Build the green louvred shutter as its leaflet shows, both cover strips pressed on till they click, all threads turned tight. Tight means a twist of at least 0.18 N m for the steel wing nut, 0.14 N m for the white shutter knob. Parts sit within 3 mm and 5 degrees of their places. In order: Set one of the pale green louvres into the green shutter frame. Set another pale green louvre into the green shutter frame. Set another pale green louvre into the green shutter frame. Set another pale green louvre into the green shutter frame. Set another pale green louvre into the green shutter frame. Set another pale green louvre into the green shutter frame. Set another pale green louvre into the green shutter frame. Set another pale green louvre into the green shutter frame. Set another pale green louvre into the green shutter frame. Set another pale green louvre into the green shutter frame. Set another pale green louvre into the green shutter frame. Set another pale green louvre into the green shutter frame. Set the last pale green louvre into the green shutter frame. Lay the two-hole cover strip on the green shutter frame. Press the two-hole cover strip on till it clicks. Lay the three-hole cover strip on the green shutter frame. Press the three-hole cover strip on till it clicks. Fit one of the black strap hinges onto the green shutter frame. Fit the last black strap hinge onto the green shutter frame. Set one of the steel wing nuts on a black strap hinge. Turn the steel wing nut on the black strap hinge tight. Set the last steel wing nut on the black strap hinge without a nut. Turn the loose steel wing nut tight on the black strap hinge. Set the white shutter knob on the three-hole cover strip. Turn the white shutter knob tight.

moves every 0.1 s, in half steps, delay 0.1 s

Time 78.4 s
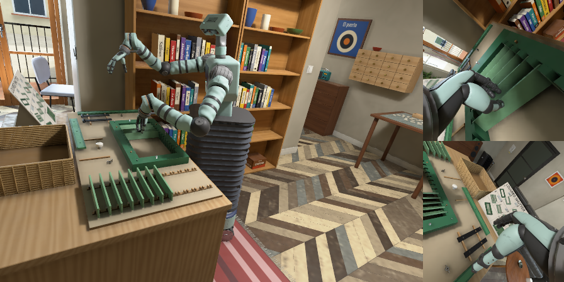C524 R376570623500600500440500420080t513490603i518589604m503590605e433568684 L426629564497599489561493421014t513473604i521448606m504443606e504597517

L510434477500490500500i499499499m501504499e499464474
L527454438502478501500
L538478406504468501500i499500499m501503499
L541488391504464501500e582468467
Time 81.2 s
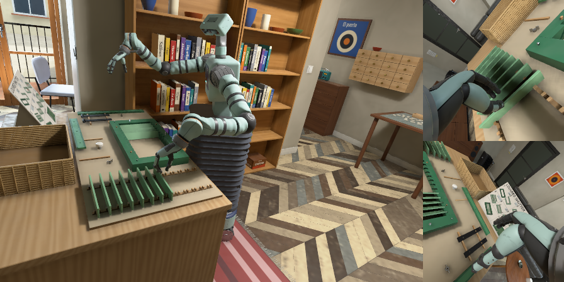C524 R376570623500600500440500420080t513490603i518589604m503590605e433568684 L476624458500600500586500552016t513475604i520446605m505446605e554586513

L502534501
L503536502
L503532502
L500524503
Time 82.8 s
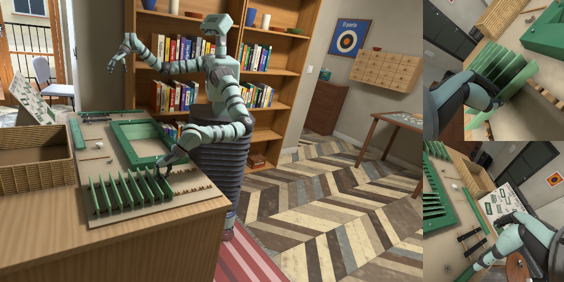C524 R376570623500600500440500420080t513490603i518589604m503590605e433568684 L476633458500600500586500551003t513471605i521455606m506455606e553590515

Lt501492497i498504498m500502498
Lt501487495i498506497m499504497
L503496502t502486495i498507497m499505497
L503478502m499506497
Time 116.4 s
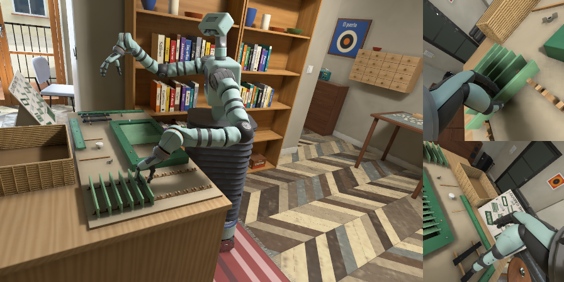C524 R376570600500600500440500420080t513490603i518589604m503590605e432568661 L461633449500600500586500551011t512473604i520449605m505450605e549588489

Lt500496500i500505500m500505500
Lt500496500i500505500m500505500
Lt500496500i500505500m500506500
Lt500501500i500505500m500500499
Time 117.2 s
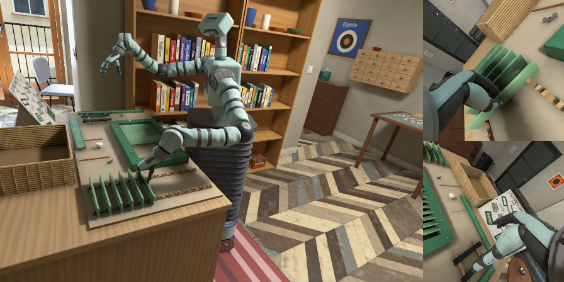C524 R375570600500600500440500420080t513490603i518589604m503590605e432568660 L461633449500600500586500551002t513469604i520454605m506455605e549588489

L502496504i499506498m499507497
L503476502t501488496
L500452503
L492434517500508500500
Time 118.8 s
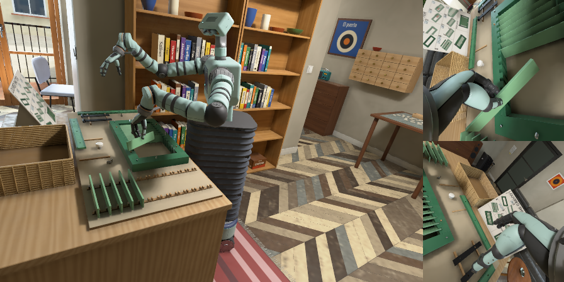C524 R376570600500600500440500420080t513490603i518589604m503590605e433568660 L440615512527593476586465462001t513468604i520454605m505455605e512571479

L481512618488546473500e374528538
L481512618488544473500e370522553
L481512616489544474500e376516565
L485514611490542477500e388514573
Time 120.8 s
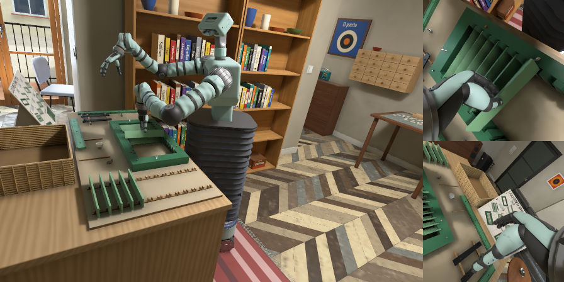C524 R375570600500600500440500420080t513490603i518589604m503590605e432568660 L435626550525579444537438431001t513468604i520454605m505455605e475583501

L507504500
L506504499501498498500
L504504498502496497500
L501506496504494495500
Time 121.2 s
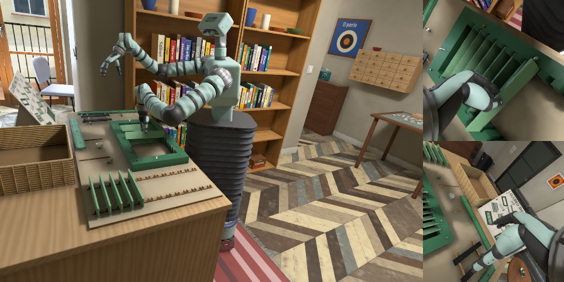C524 R375570600500600500440500420080t513490603i518589604m503590605e432568660 L436627549527579445537439430001t513468604i520454605m505455605e476584500

L499508494504494495500
hold
hold
hold
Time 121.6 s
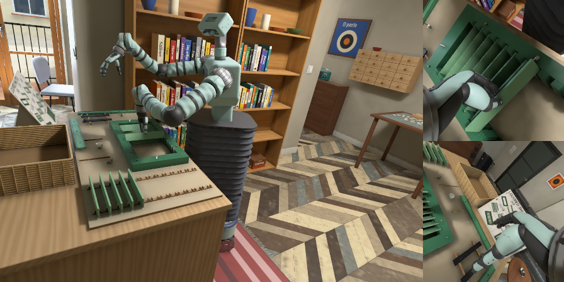C524 R375570600500600500440500420080t513490603i518589604m503590605e432568660 L435628548531579447538439430001t513468604i520454605m505455605e477584500

L504502498512500507500
L505504494525500514500e549528482
L508508489531498516500
L511512488531498516500
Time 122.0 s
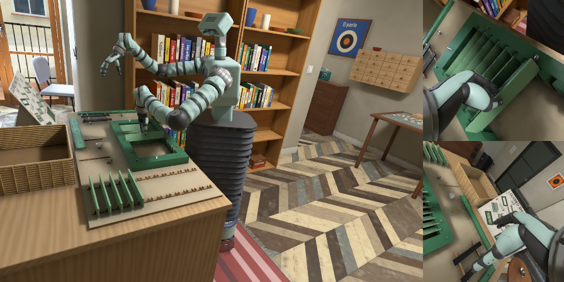C524 R375570600500600500440500420080t513490603i518589604m503590605e433568660 L436629547524589461543454422001t513468604i520454605m505455605e486589496

L510514487530500517500
L508514489530500517500
L508516489530500517500
L508516489528500516500t500489496m500508496
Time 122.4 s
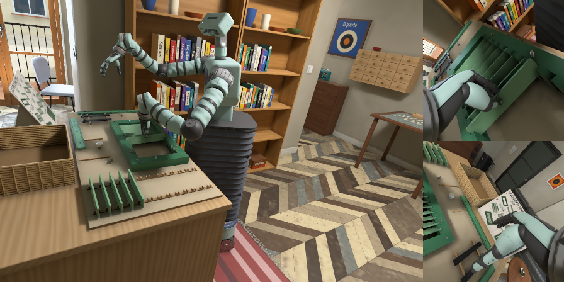C524 R376570600500600500440500420080t513490603i518589604m503590605e433568660 L437631545514597479547475415001t513468604i520454606m505454606e498594494

L507514490522500514500
L506512495517500510500
L504510498
hold
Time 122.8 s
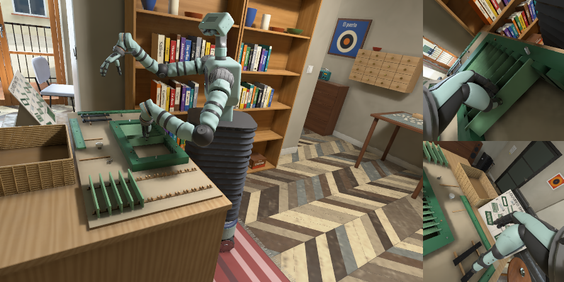C524 R376570600500600500440500420080t513490603i518589604m503590605e433568660 L438633543505600494548493413002t513468604i520453606m506454606e510599493

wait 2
Lt500492498i499506498m499507497
Lt500497499i500502499m499502499
Lt500501500i500499500m500499500
Lt500501500
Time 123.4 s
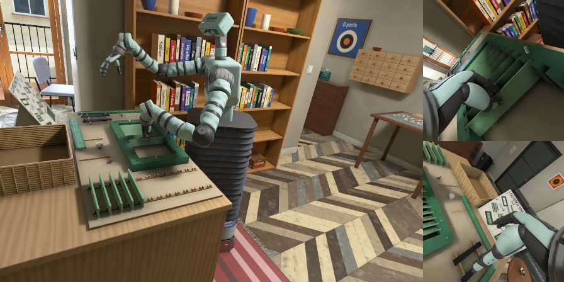C524 R376570600500600500440500420080t513490603i518589604m503590605e432568660 L438633543505600494548493413004t513469604i521452606m506453607e510599493

Lt500502500i499498500m500498500
Lt500502500i500498500m500498500
Lt500502500i500497500m500496500
Lm500496500
Lm501495500
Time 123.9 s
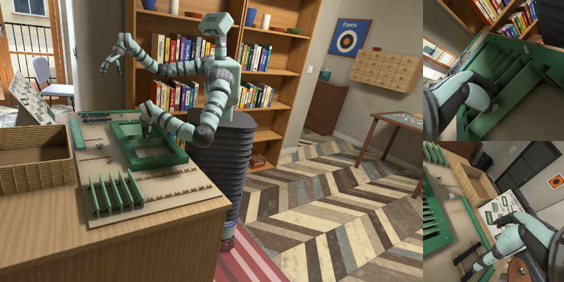C524 R376570600500600500440500420080t513490603i518589604m503590605e432568660 L438633543505600495548493413009t513472604i521449606m506452606e510599493

hold
L499498504t500500499m501495501
L495482514m501494502e484498501
L491462518499498502500
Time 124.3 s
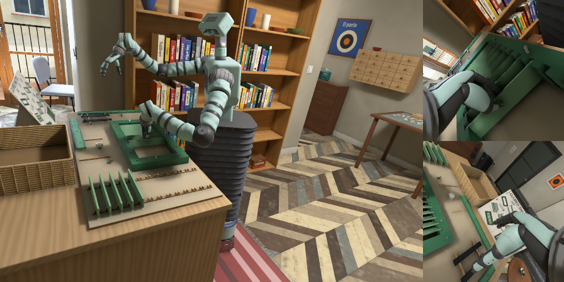C524 R376570600500600500440500420080t513490603i518589604m503590605e432568660 L438633544505600495548493413010t513472604i521448606m507451605e509599494

L496444502499494502500t500499501i500499500m500496501
L501436476502488501500i500500499m499500499
L505454434502472501500t500500501m499501499
L507476398500456503500m499502499e558470469
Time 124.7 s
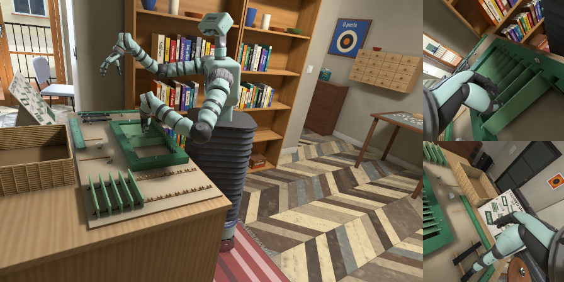C524 R375570600500600500440500420080t513490603i518589604m503590605e432568660 L437620541504600495555494417012t513472604i521448605m506446606e510591488

L506486385500450503500t500501500i499500500e567478478
L505488384500450503500e560476483
L505488384500450503500e554474485
L505490384500448503500e546478489
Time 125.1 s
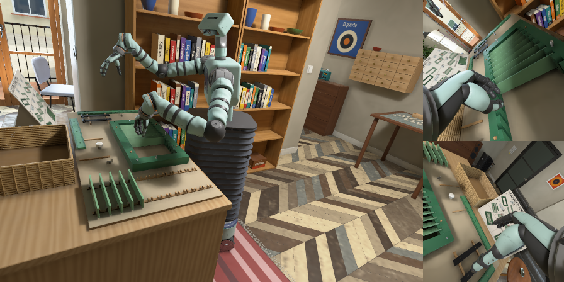C524 R376570599500600500440500420080t513490603i518589604m503590605e432568660 L438617518503600498579496439012t513473604i520448605m506448605e522588484

L505488384498448503500e536482492
L506488382498450503500e526484495
L506490382500450503500e521484496
L507490383499448504500e514486495
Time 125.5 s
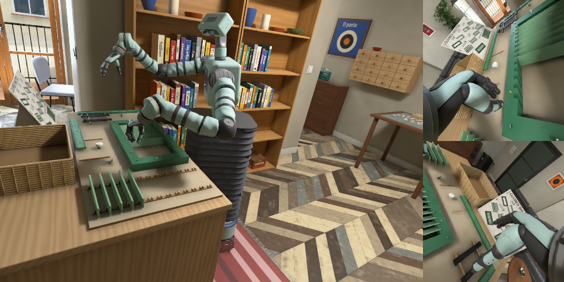C524 R375570600500600500440500420080t513490603i518589604m503590605e432568660 L438613489501600500598499479012t513473604i520448605m506448605e532584483

L515496386498448503500e512490497
L524504391497448500500e514492498
L537512398497448500500e519498502
L546522402497448500500e521504506
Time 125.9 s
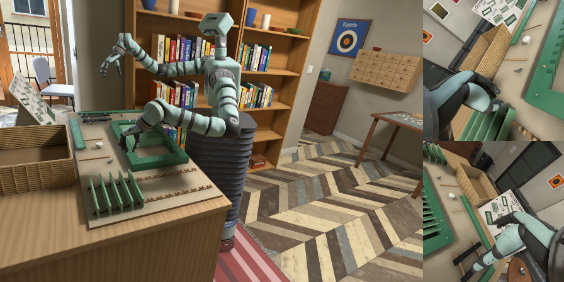C524 R375570600500600500440500420080t513490603i518589604m503590605e432568660 L442613464500600501598500518012t513473604i520448605m506448605e537583483

L549530412498452499500
L547536428498460499500
L531540456497474500500
L513538482497488500500
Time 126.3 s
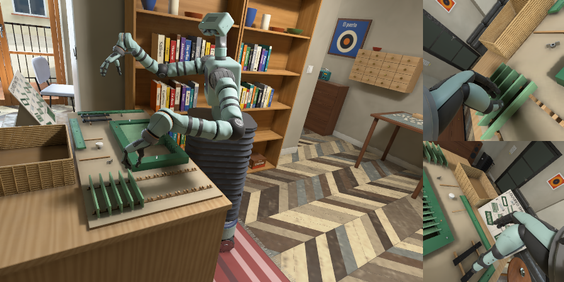C524 R376570600500600500440500420080t513490603i518589604m503590605e432568661 L452619446499600501587500548012t513473604i520448605m506448605e540585485

L505524496498496499500
hold
hold
hold
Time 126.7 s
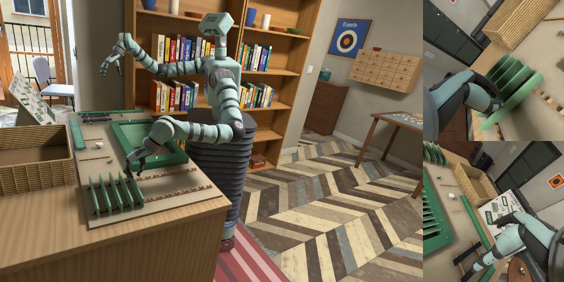C524 R375570600500600500440500420080t513490603i518589604m503590605e432568661 L452623444499600500586500551012t513473604i520448605m506448605e540587486

L504514501t500504500i500497500m500497500
L504528501
L504534501t500503500
L503534502
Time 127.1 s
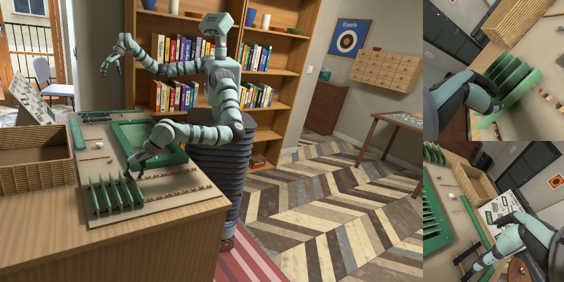C524 R376570600500600500440500420080t513490603i518589604m503590605e432568661 L453628444500600500586500551018t512476604i520445605m506445605e540589487

L503528502
L503522502
L500512503
L500504503498500499500
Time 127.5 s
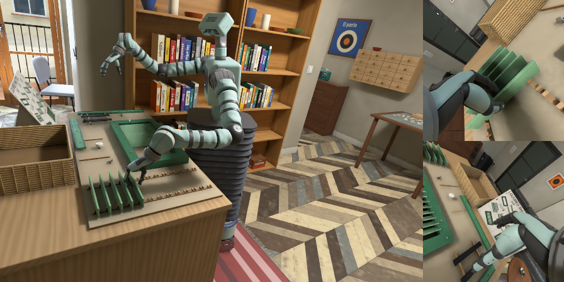C524 R376570600500600500440500420080t513490603i518589604m503590605e432568661 L453633444499600500586500551019t512476604i520445605m506445605e540591488

hold
hold
Lt500495500i500504500m500505500
hold
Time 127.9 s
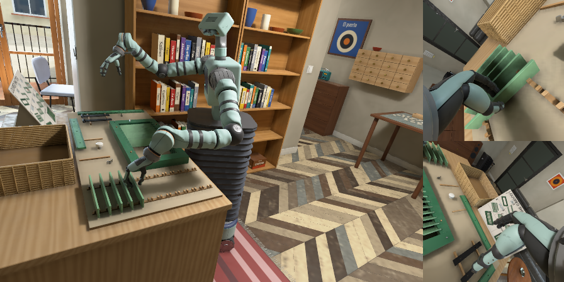C524 R375570600500600500440500420080t513490603i518589604m503590605e432568661 L453633444500600500586500551017t512476604i520446605m506446605e539591488

Li500505500m500505500
Lt500496500i500505500m500505500
Lt500496500i500505500m500505500
Lt500496500i500505500m500506500
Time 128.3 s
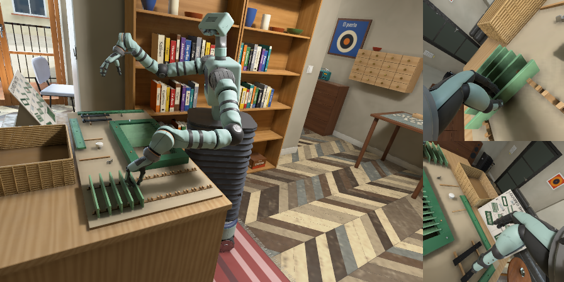C524 R375570600500600500440500420080t513490603i518589604m503590605e432568661 L453633444500600500586500551005t513470604i520452605m506453606e539591488

Lt500496500i500505500m500506500
Lt500499500m499502499
Lt501493498i499502499m499503498
Lt501488495i499504497m499505496
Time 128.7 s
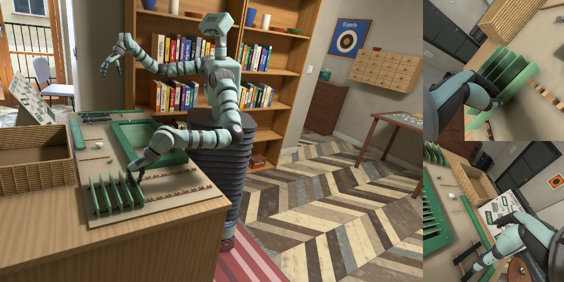C524 R375570600500600500440500420080t513490603i518589604m503590605e432568661 L453633444500600500586500551003t512470605i520455606m505455606e539591488

Lt502485494i499505497m499506496
hold
L502488501i498507498m499508497
L502464501
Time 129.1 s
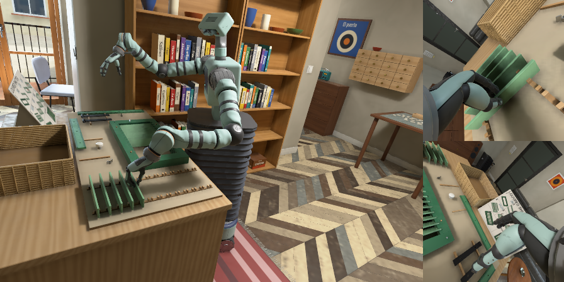C524 R375570600500600500440500420080t513490603i518589604m503590605e432568661 L453632444500600500586500551001t513468604i520454605m505454605e540591488

L497442510500504500500
L488430526500512500500
L473434550500524500500e489470482
L456450579501540498500e476480485
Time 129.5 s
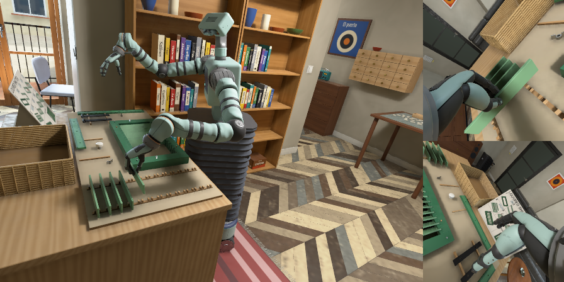C524 R376570600500600500440500420080t513490603i518589604m503590605e432568661 L450618450500600499591500542001t513468604i519454606m505455606e540584484

L449464599501550496500e466480485
L457476608499552492500
L469486612495552486500
L479498614494550481500t500487496m500507496
